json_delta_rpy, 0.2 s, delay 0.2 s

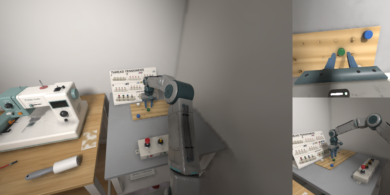R 687 -63 55, 0 1 -100, 2 100 1, 36. Base. Camera 9 128 632, 79 -20 -57, -25 -97 0

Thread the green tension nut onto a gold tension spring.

{"arm": {"position": {"x": -0.4, "y": 0.0, "z": -9.4}}}
